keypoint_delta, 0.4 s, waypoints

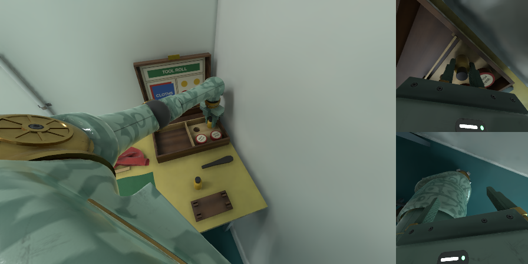R 228 782 -110, 0 100 0, 75 0 -66, 110. L 63 565 557, 0 100 0, 71 0 -71, 30. Base. Head 41 49. Camera 1389, 0 75 66, 100 0 0

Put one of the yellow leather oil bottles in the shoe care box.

R500500500 L500504500497500503504500496 B500500500
